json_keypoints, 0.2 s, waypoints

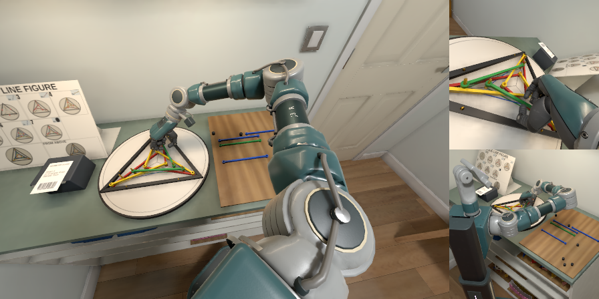R 551 -162 44, 1 10 -100, 26 96 10, 6, tips 17 32 107, 18 62 108, 6 43 74, -10 40 66, -21 39 59. Base. Head -45 51. Camera 108 -58 522, 44 -44 -78, -71 -71 0
{"arm": {"points": [549.8, -173.1, 163.8, 547.6, -173.9, 43.2, 554.4, -149.2, 45.6], "thumb": [17.3, 31.8, 106.8], "index": [17.8, 61.9, 108.0], "middle": [6.4, 43.2, 74.0], "ring": [-9.6, 40.1, 65.8], "little": [-21.3, 39.0, 59.2]}, "base": [0.0, 0.0, 0.000], "head": [-0.784, 0.892]}

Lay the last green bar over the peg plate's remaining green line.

{"arm": {"points": [533.0, -199.6, 171.6, 530.0, -202.9, 51.0, 533.9, -177.3, 53.0], "index": [17.4, 61.5, 107.9], "middle": [6.4, 43.3, 74.2], "ring": [-9.6, 40.8, 65.2], "little": [-21.1, 39.0, 59.2]}, "base": [-0.1, 0.1, 0.000], "head": [-0.782, 0.891]}
